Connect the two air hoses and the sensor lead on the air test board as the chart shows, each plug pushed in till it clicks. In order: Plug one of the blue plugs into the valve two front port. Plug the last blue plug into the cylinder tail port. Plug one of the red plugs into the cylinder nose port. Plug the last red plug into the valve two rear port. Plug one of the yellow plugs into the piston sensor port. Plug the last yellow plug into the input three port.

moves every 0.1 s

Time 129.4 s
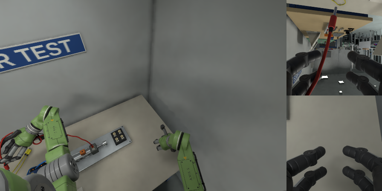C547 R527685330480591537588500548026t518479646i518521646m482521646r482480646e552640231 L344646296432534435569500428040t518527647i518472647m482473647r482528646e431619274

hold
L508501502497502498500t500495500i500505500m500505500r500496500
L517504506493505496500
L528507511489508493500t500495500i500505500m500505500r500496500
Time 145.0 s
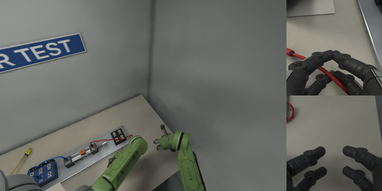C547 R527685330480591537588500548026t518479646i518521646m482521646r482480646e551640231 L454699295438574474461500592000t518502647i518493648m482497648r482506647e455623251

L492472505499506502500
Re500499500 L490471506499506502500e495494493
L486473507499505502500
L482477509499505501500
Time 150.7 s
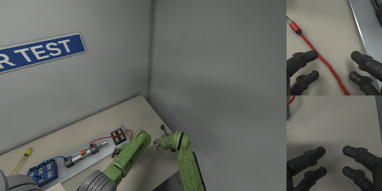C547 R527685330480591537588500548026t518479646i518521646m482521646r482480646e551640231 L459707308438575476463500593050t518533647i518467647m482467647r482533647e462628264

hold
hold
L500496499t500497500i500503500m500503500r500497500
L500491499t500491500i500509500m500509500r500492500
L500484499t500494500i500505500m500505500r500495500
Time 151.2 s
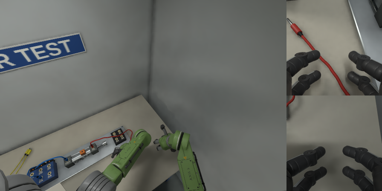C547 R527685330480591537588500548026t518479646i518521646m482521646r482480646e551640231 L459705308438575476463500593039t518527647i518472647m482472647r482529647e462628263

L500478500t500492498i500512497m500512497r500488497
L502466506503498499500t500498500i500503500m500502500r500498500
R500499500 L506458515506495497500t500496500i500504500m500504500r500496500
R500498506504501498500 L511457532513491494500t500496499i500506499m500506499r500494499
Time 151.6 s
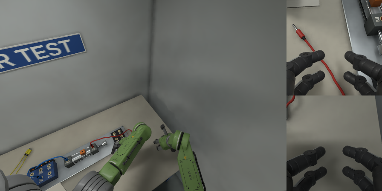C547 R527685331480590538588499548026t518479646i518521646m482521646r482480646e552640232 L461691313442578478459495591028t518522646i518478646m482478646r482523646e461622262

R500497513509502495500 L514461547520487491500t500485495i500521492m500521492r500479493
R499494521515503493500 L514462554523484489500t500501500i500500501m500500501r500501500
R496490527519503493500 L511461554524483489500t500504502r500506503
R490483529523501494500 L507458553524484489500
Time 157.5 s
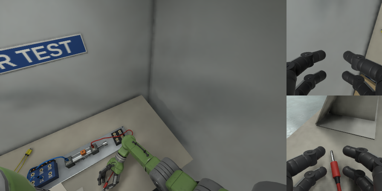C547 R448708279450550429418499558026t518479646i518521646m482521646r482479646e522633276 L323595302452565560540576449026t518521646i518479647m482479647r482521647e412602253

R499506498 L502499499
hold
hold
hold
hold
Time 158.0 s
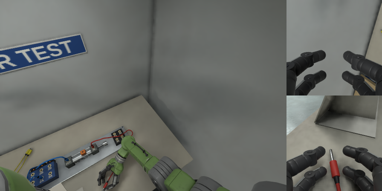C547 R447709279449550430419499558026t518479646i518521646m482521646r482479646e521632276 L323595302452565560540576449026t518521646i518479647m482479647r482521647e413602253

R500500498t500504500i500496500m500496500r500505500
R500501498
R500501498t500504500i500496500m500495500r500505500
Rt500504500i500496500m500495500r500505500
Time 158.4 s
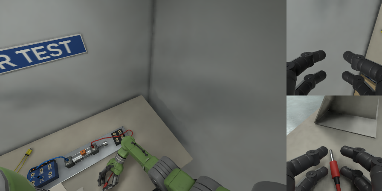C547 R447710279449550430419499558017t518484646i518517646m482517646r482482647e520632277 L323594302452565560540576449026t518521646i518479647m482479647r482521647e412602253

Rt500504500i500496500m500496500r500505500
R500501499500500500500t500504500i500496500m500495500r500506500
Rt500504500i500495500m500495500
Rt500504500i500495500m500495500r500507499
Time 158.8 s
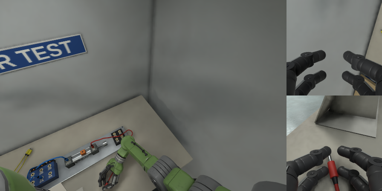C547 R447709279450550429418500558007t518489646i518512646m482512647r482483648e519632277 L323595302452565560540576449026t518521646i518479647m482479647r482521647e412602253

Rt500504500i500495500m500495500
Rt500504500i500495500m500501500r500503499
Rt500504500i500495500m500501499
R500501498t500499500i500499500m500497499r500505499
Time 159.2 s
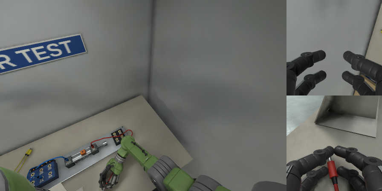C547 R447709279450550429418500558000t518493647i518507647m482512647r482482647e519632277 L323595302452565560540576449026t518521646i518479647m482479647r482521647e412602253

Rt500506497i500491495m500486495r500514495
Rt500515492i500478487m500474488r500527488
Rt500523486i500468478m500465478r500538478
Rt500523485i500468477m500466476r500540476
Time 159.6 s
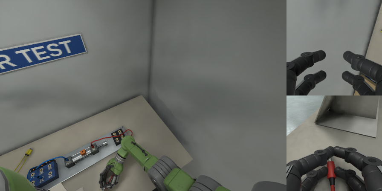C547 R447710279450550429418500558000t518495645i518505645m482506645r482483647e520632277 L323594302452565560540576449026t518521646i518479647m482479647r482521647e412602253

Rt500522486
R500499499i500468478m500467477
R500489501m500467478r500540477
R499477503501502500500
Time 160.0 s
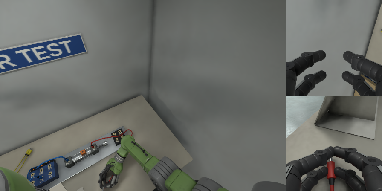C547 R447707279450550430419500558000t518495645i518505645m482506645r482483647e521632276 L323595302453565560540576449026t518521646i518479647m482479647r482521647e413602252

R500463511502504498500
R501453519502507495500
R500448527503509494500
R499449530503510493500
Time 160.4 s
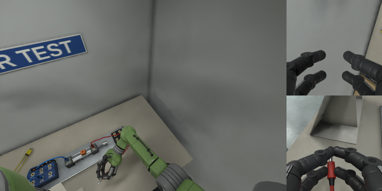C547 R446688289446557438426503567000t518495645i518505645m482506645r482483647e527631271 L323594302452565560540576449026t518521646i518479647m482479647r482521647e412602253

R498449533504511493500
R498451533504511492500
R499452533504511492500
R500452534504511492500
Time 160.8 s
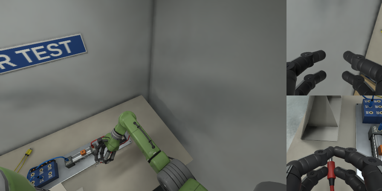C547 R445668303444567451438506578000t518495645i518505645m482506645r482483647e528625272 L323595302453565560540576449026t518521646i518479647m482479647r482521647e412602252

R504454535504512491500
R507457536505513490500
R513463537505514490500
R518469537506515489500
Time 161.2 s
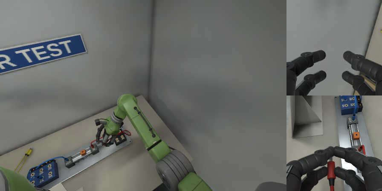C547 R449652319446577466456508589000t518495645i518505645m482506645r482483647e526616277 L323595302452565560540576449026t518521646i518479647m482479647r482521647e412602253

R524477537506517488500
R529484536506517488500
R534491535506517488500
R536495533507516488500e504497504
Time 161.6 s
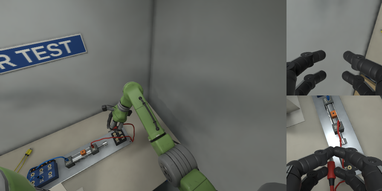C547 R461646336455588486480505598000t518495645i518505645m482506645r482483647e528611280 L323594302453565560540576449026t518521646i518479647m482479647r482521647e412602252

R533499529506515489500e504499503
R528500524505512491500e502499503
R520499517504509493500e501498503
R513500510503506495500e500500502
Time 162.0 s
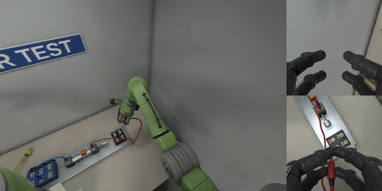C547 R471646345464593498497501600000t518495645i518505645m482506645r482483647e529610281 L323594302452565560540576449026t518521646i518479647m482479647r482521647e412602252

R507499504e499500501
Re499500500
R502499499
hold
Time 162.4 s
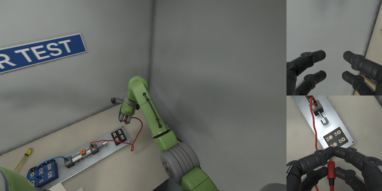C547 R472645346465594500498500600000t518495645i518505645m482506645r482483647e530610281 L323594302452565560540576449026t518521646i518479647m482479647r482521647e412601252

hold
hold
hold
B500502502
B501507506
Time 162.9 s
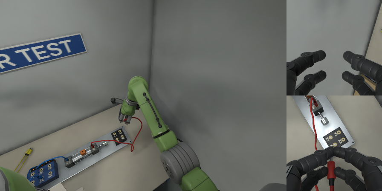C547 R472645346465594500498500600000t518495645i518505645m482506645r482483647e529610281 L323594302452565560540576449026t518521646i518479647m482479647r482521647e412601253

B502515512
B503523519
B503531525
B503537531
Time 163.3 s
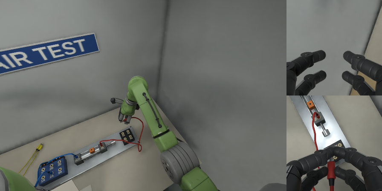C547 R471645346465593500498500600000t518495645i518505645m482506645r482483647e530610281 L323593302452565560540576449026t518521646i518479647m482479647r482521647e413601253

B504543536
B504548540
B505553543
B505555546
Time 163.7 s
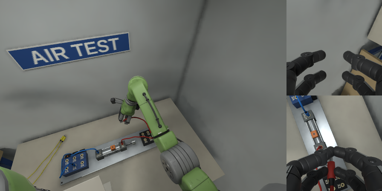C547 R472645346465594500498500600000t518495645i518505645m482506645r482483647e533610280 L323594302452565560540576449026t518521646i518479647m482479647r482521647e415601253

B505557547
B504558548
B504558548
B504556547
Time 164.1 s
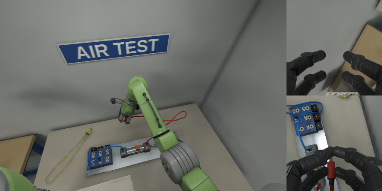C547 R472646346465594500498500600000t518495645i518505645m482506645r482483647e534609280 L323594302453565560540576449026t518521646i518479647m482479647r482521647e416601253

B505554545
B505549541
B504544537
B503539532
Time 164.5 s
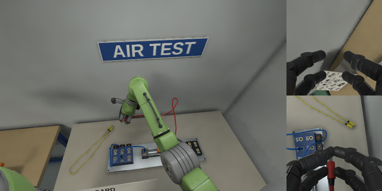C547 R473646346465594500498500600000t518495645i518505645m482506645r482483647e534610280 L324594302453565560540576449026t518521646i518479647m482479647r482521647e416601253

B503533527
B503525521
B502517515
B501509508
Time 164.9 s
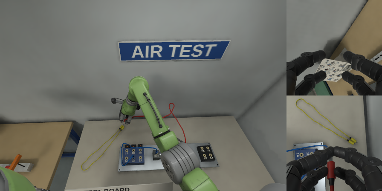C547 R473646346465594500498500600000t518495645i518505645m482506645r482483647e532610281 L324594302453565560540576449026t518521646i518479647m482479647r482521647e415601253

hold
hold
hold
hold
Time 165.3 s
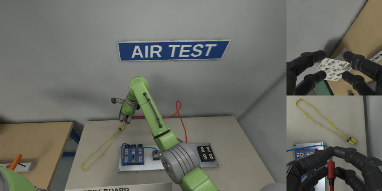C547 R472645346465594500498500600000t518495645i518505645m482506645r482483647e529610281 L323593302452565560540576449026t518521646i518479647m482479647r482521647e411601252

hold
hold
hold
hold
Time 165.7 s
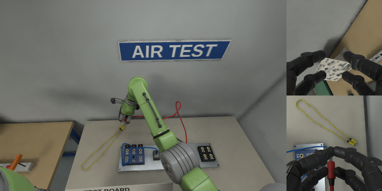C547 R472646346465594500498500600000t518495645i518505645m482506645r482483647e530609281 L323594302453565560540576449026t518521646i518479647m482479647r482521647e413601252

hold
hold
hold
hold
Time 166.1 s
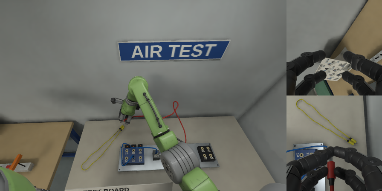C547 R472645346465594500498500600000t518495645i518505645m482506645r482483647e529610281 L323594302452565560540576449026t518521646i518479647m482479647r482521647e412601252

hold
hold
hold
hold
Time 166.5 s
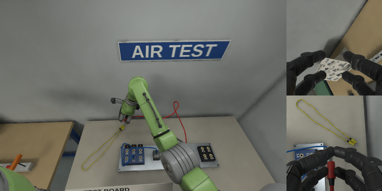C547 R472646346465594500498500600000t518495645i518505645m482506645r482483647e530610281 L323594302453565560540576449026t518521646i518479647m482479647r482521647e412601252

hold
hold
hold
hold
hold
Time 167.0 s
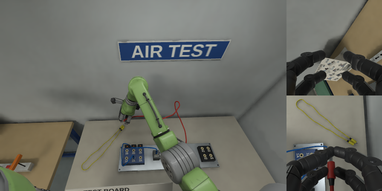C547 R472646346465594500498500600000t518495645i518505645m482506645r482483647e530610281 L323594302453565560540576449026t518521646i518479647m482479647r482521647e412601252

hold
hold
hold
hold
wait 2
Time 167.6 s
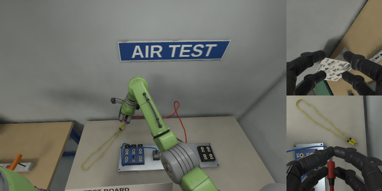C547 R472646346465594500498500600000t518495645i518505645m482506645r482483647e530610281 L323594302452565560540576449026t518521646i518479647m482479647r482521647e412601252

hold
R501500498
R503505497497503498500
R506512495494507496500
R509521492491512494500
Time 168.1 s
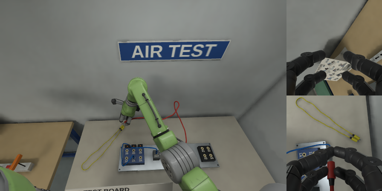C547 R474649345468595496505505600000t518495645i518505645m482506645r482483647e529609282 L323594302452565560540576449026t518521646i518479647m482479647r482521647e412601252

R511528490488515491500
R513532488487517489500
R514533488487518488500
R513534488488519488500
